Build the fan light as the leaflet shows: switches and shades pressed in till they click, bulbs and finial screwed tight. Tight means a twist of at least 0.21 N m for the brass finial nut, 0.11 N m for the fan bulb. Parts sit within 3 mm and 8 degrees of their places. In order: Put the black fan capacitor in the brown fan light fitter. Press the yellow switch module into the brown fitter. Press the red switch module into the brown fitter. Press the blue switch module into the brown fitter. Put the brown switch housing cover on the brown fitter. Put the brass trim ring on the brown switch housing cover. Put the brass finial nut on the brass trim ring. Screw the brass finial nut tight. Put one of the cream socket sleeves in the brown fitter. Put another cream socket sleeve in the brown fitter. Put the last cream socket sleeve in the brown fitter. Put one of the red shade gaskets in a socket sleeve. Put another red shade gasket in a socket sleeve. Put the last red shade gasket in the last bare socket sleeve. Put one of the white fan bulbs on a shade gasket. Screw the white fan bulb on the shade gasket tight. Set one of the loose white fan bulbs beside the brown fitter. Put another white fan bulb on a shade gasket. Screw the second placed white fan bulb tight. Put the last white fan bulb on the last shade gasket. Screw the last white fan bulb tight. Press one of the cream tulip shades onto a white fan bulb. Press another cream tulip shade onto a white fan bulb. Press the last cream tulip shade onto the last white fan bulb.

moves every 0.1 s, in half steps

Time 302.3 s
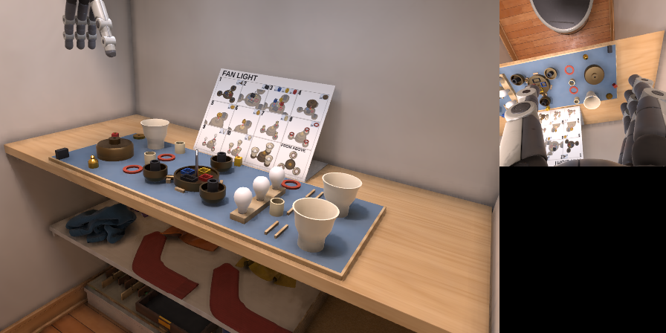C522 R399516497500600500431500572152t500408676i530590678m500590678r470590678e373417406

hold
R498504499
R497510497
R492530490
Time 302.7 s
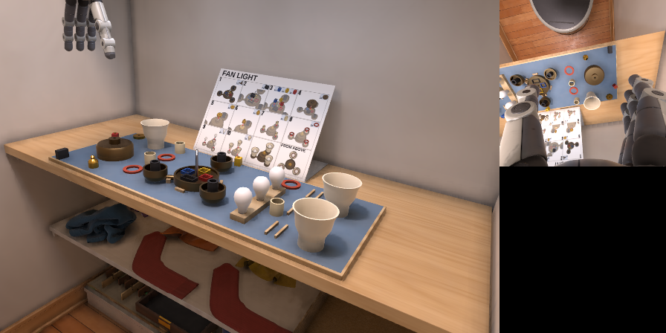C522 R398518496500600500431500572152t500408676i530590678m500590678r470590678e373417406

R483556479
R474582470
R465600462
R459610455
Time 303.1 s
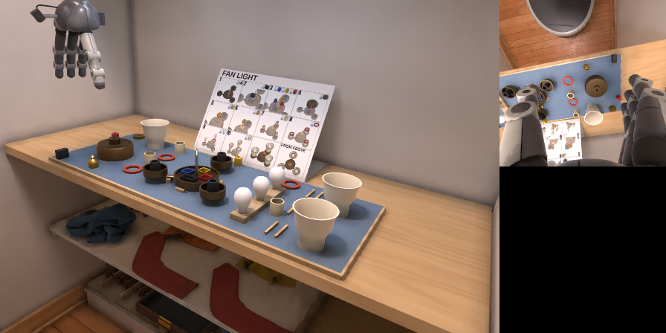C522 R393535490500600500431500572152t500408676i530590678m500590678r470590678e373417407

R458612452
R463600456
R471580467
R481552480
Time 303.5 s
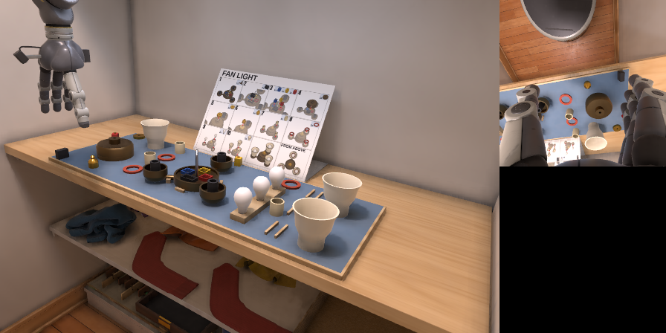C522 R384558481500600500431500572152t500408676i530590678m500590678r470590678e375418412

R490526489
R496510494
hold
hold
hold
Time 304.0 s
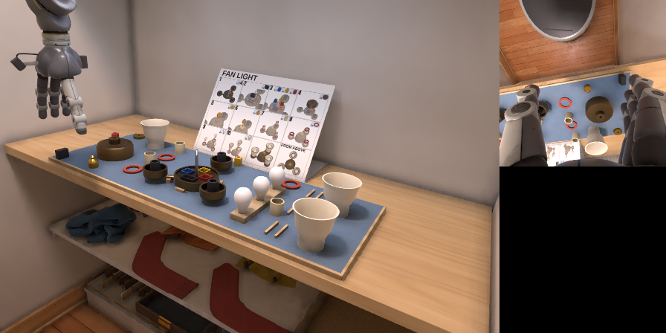C522 R383560480500600500431500572152t500408676i530590678m500590678r470590678e375419413

B500500497
B500500489
B500500478
R503500499 B500500468
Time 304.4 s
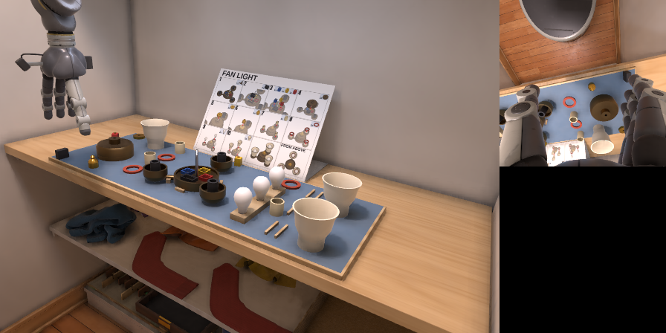C522 R388560478500600500434500575152t500408676i530590678m500590678r470590678e376419412

B500500458
B500500449
B500500442
R503500499 B500500435
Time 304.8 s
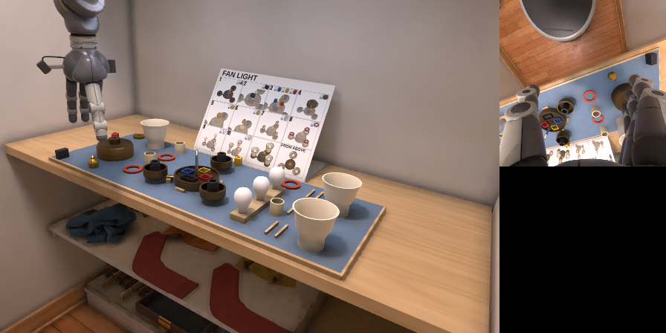C522 R406560470500600500447500585152t500408676i530590678m500590678r470590678e382419407

B500500430
B500500425
B500500423
B500500422
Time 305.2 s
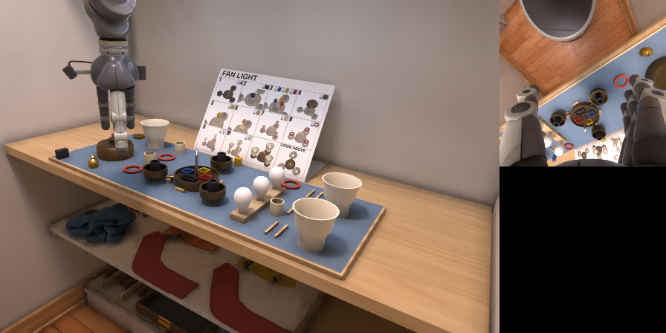C522 R425560456500600500465500594152t500408676i530590678m500590678r470590678e390419398

B500500423
B500500426
B500500430
B500500434
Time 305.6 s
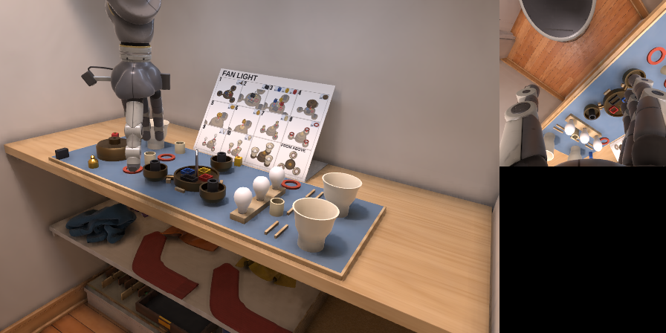C522 R444560434500600500490500600152t500408676i530590678m500590678r470590678e395419388

B500500440
B500500448
B500500457
R499500502 B500500466
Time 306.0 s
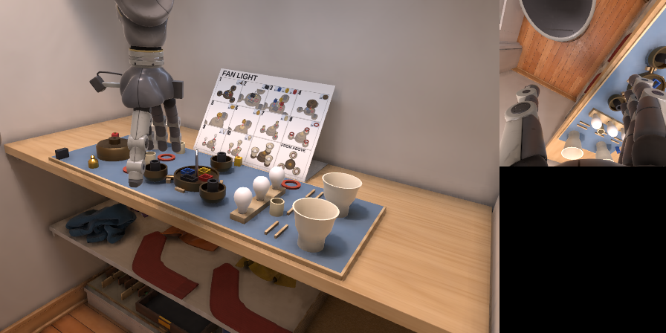C522 R452560419500600500504500600152t500408676i530590678m500590678r470590678e398419380

B500500477
R499498502 B500500488
B503500496
R499500502 B514500500
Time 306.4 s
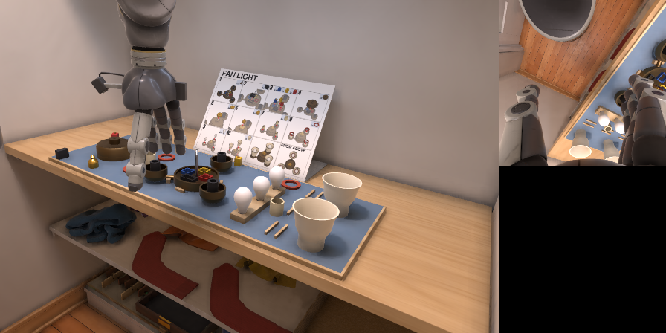C522 R455560415500600500509500600152t500408676i530590678m500590678r470590678e398419378

B529500501
B542500500
B551500500
B554500500
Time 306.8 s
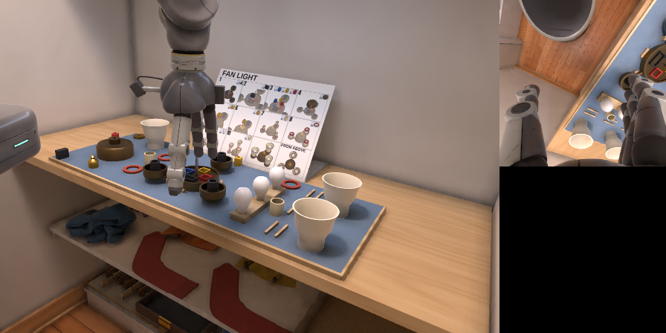C522 R475560413500600500509500600152t500408676i530590678m500590678r470590678e415419376

B550500500
B542500500
B530500500
B514500500
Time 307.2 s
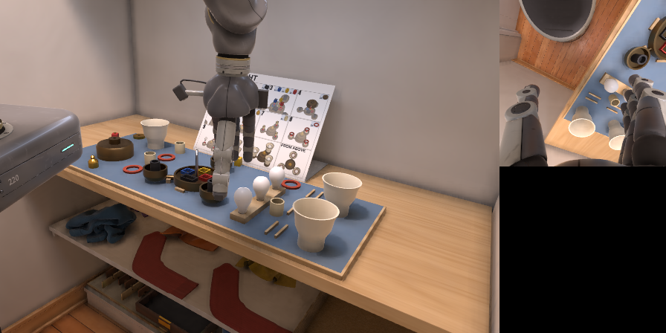C522 R491561412500600500509500600152t500408676i530590678m500590678r470590678e434419374

B503500505
B499500514
B499500526
B500500538
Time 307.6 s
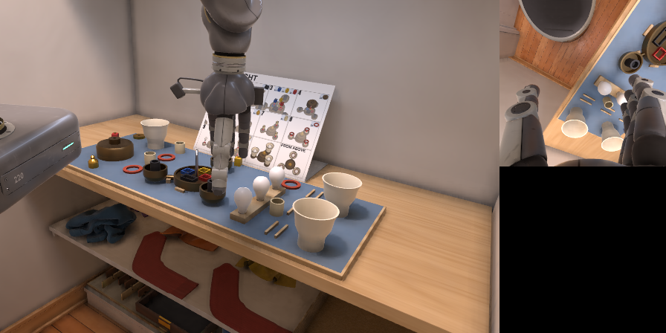C522 R489560416500600500505500600152t500408676i530590678m500590678r470590678e434419376

R499500502 B500500549
B500500557
R497500501 B500500564
B500500569
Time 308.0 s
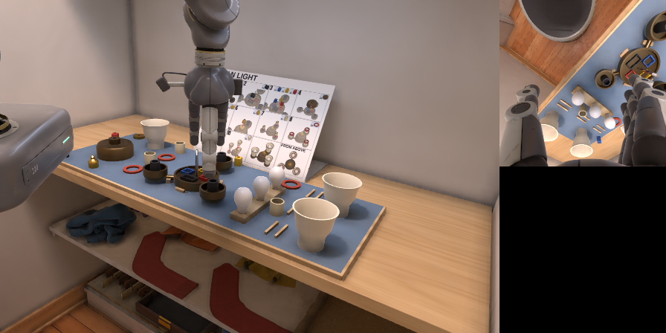C522 R479561433500600500488500599152t500408676i530590678m500590678r470590678e432419385

B500500573
B500500576
B500500575
B500500573
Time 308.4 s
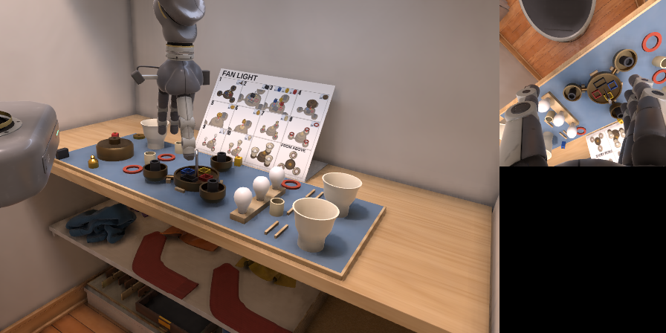C522 R459561455500600500463500593152t500408676i530590678m500590678r470590678e427419395

R500498500 B500500569
B500500563
B500500556
B500500548
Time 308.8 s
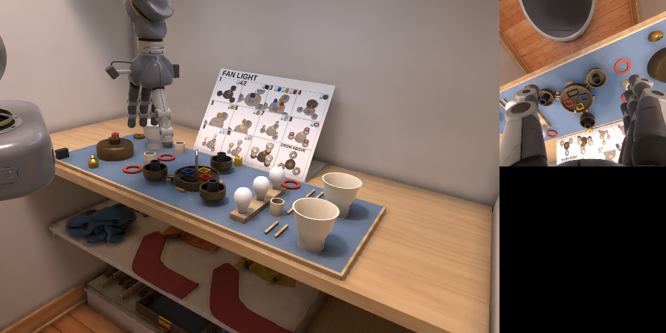C522 R441560468500600500446500584152t500408676i530590678m500590678r470590678e420419403

B500500537
B500500526
R503500499 B500500514
R503500497
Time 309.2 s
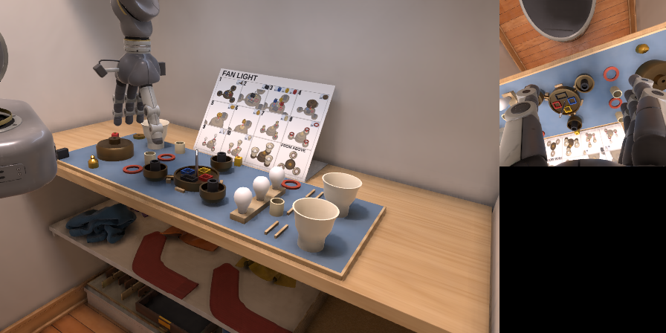C522 R434560471500600500440500580152t500408676i530590678m500590678r470590678e417419406

hold
hold
hold
R497506501t500503500i500497500m500497500r500497500
R492518503500504500500t500511500i500489500m500489500r500489500
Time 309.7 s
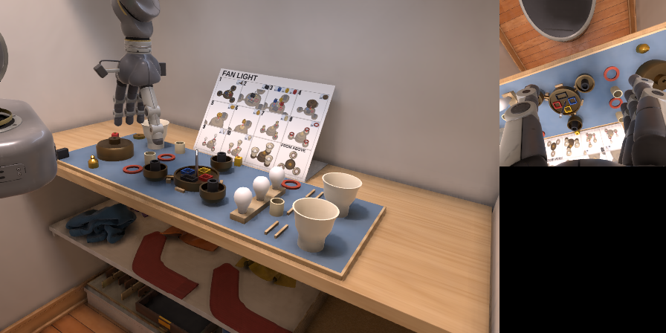C522 R434561471500600500440500580152t500408676i530589678m500589678r470589678e417419406

R480540510500510500500t500511500i500489500m500488500r500488500
R465558519500518500500t500510499i500489499m500489499r500489499
R447564529500526500500t500508499i500490499m500490499r500490499
R428560537500534500500t500507500i500489500m500489500r500489500
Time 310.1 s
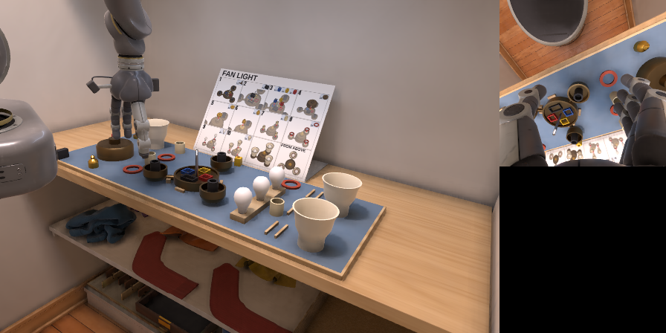C522 R428570474500600500449500586132t500420676i530576678m500575678r470575678e419424417

R414540544501542498500t500506500i500488500m500488500r500488500
R405518549503546499500t500507500i500488500m500488500r500488500
R401504552502548501500t500508500i500488500m500488500r500488500
R403500552502548501500t500509499i500488500m500488500r500488500
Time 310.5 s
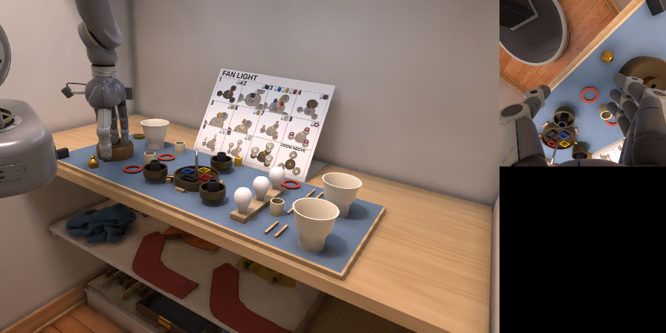C522 R406578485500600499485501599107t500429676i530560678m500559678r470559678e409428429

R401500552502548501500t500509499i500488500m500488500r500488500
R402498550500548500500t500510500i500488500m500488500r500488500
R402498550500546500500t500510500i500488500m500488500r500488500
R404502551502546501500t500511500i500488500m500488500r500488500
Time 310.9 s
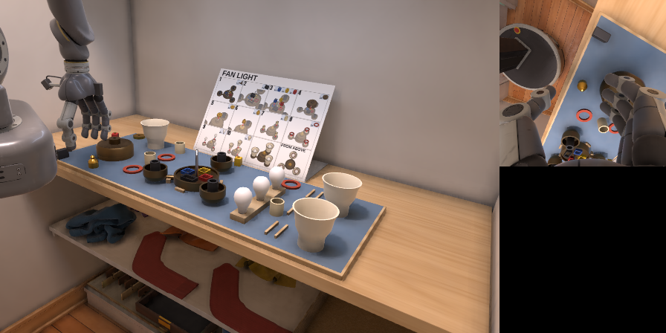C522 R387578495500600499518501598085t500438676i530547678m500547678r470547678e395433435

R413510546502544501500t500511500i500488500m500489500r500489500
R422518541502538501500t500511500i500495500m500495500r500495500
R439526531502528501500t500512500i500495500m500496500r500496500
R460528521503520499500t500512500
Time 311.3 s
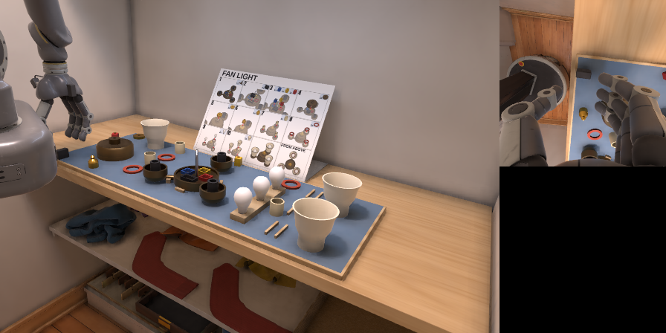C522 R368581505500600499548501588062t500450676i530536678m500536678r470536678e384439442

R479522512502512501500t500512500i500498500
R491512505t500507499i500495499m500495499r500495499
Rt500503500i500499500m500499500r500499500
R498500499500500500500t500507498i500497499m500496499r500496499
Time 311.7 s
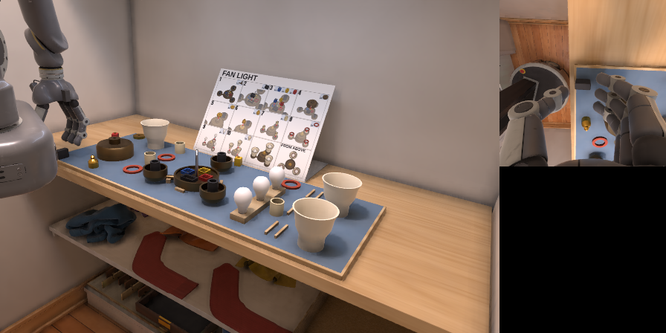C522 R363585508500600500554500584047t500462676i530532678m500532678r470532678e381442444

Rt500517495i500493498m500492498r500492498
Rt500501500i500502500m500501500r500501500
R503502499i500504501m500504501r500504501
R499514497
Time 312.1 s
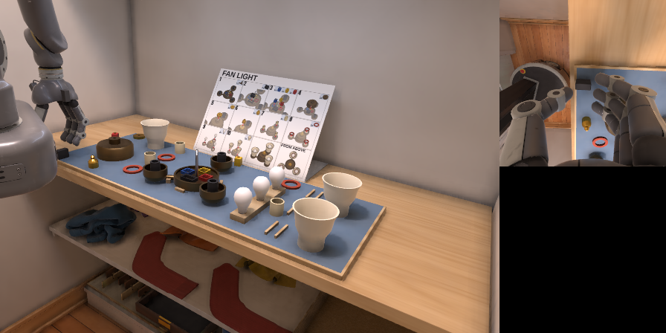C522 R363585507500600500555500584040t500468674i530531677m500531677r470531677e381442444

R496526498
R496528498
R498524499
R500516500
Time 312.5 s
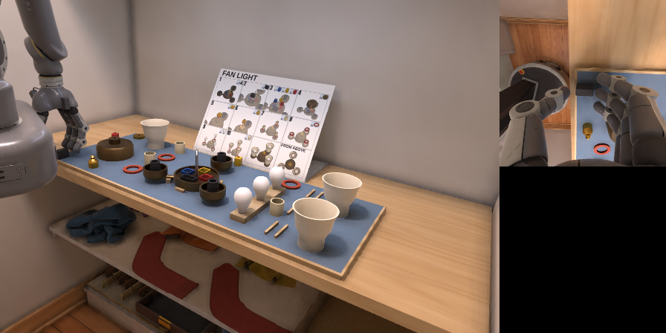C522 R362591507500600499554501584045t500464675i530533678m500533678r470533678e380445447

R502508501
hold
R501502498
hold
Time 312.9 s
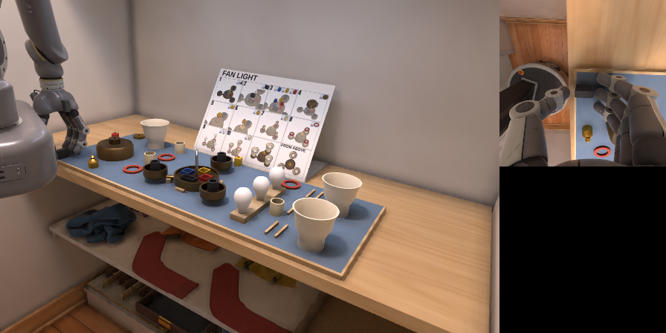C522 R363592507500600500555500584046t500464675i530533678m500533678r470533678e380446448

hold
Rt500503500i500496500m500496500r500496500
Rt500511500i500489500m500489500r500489500
Rt500502500i500499500m500499500r500499500
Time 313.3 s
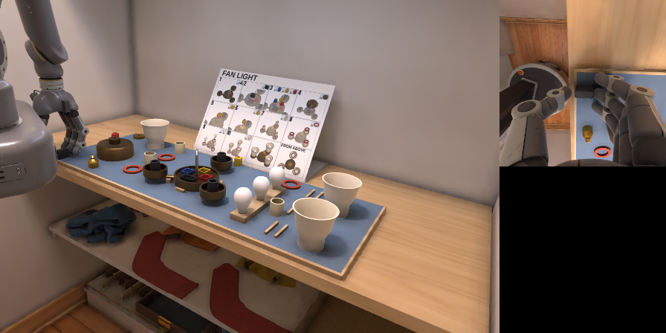C522 R363592507500600500555500584039t500467675i530529678m500530678r470529678e380446448

Rt500501500i500498500m500498500r500498500
Rt500504500i500496500m500496500r500496500
Rt500504500i500495500m500495500r500495500
Rt500504500i500495500m500495500r500495500
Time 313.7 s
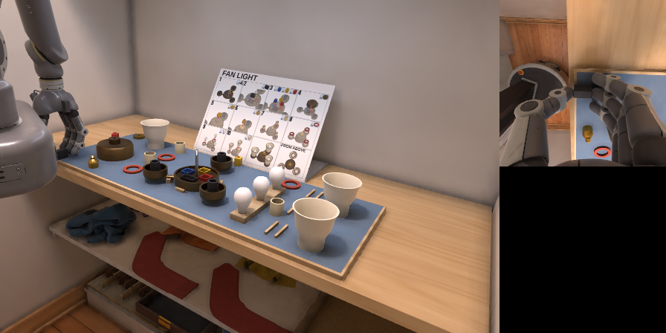C522 R363592507500600500555500584032t500471676i530525678m500526678r470525678e380446448

Rt500501500i500500499m500499500r500500499
Rt500504499i500499500m500497499r500499500
Rt500508497i500498499m500495498r500498499
R500498500t500509497i500497499r500497499
R500492500t500509497i500496499m500493498r500496499
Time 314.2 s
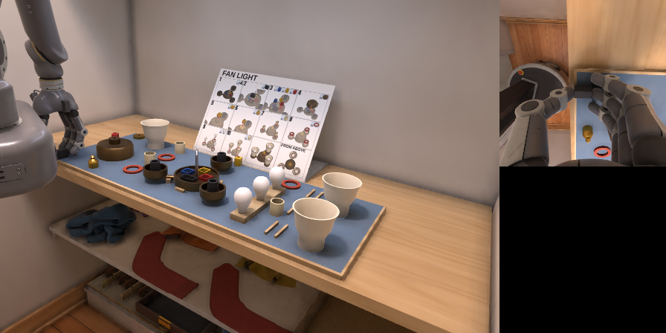C522 R363592507500600500555500584030t500474675i530522677m500527678r470522677e380446448

R505482498502498501500m500491498
R522460490503490499500t500506499
R543436482501482498500
R575426471500468500500m500489497
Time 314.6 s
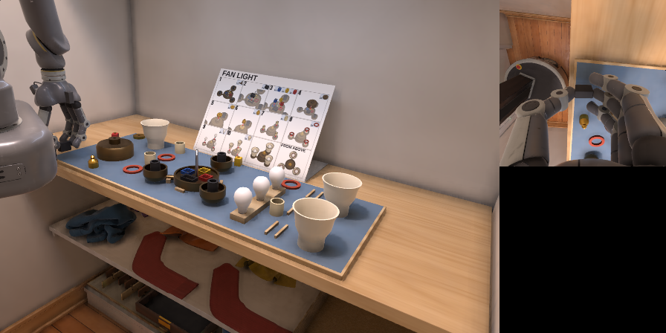C522 R367584505500600501548499588029t500475675i530519677m500527679r470519677e384439442

R604430460500454500500t500506498i500499500r500499500
R623452453500446500500
R628474451501442498500
R628490451501442498500
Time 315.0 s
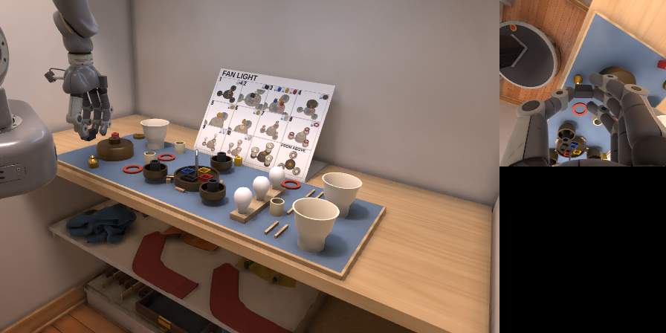C522 R393573496500600503510497599029t500475675i530519676m500527679r470519676e401429430

R628498451500444500500
R624500451500446500500
R621500452500446500500
R618502455500446500500
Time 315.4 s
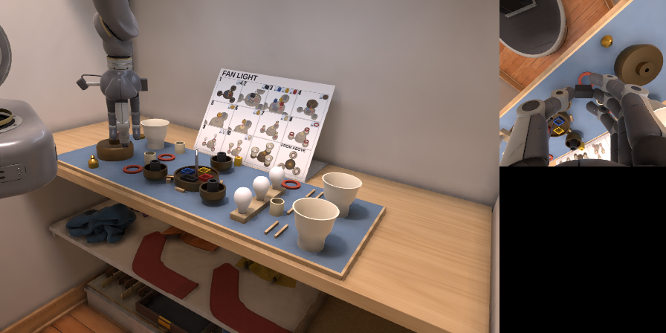C522 R421572485499600504468496595029t500475675i530518676m500527679r470518676e417426421

R618502455502448501500
R622512455502448501500
R626524452500446500500
R615536456500448500500
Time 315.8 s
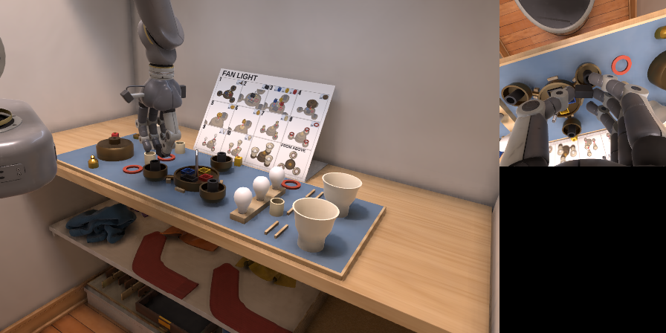C522 R445574477496600504436495577029t500475675i530518676m500527679r470518676e434428414

R596540463502456501500
R566534475501470498500
R537520486501484498500
R513508495501494498500
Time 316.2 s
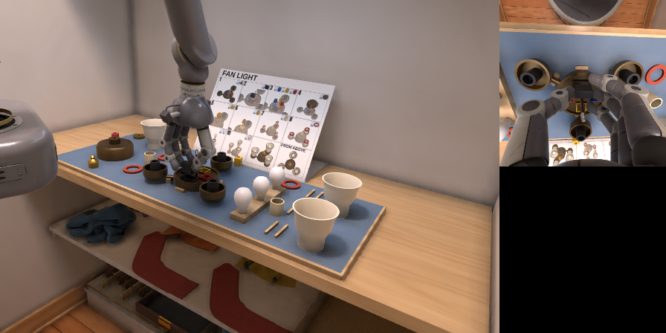C522 R463582470495600503417494555029t500475675i530518676m500527679r470518676e447434412

R503502499
hold
hold
hold
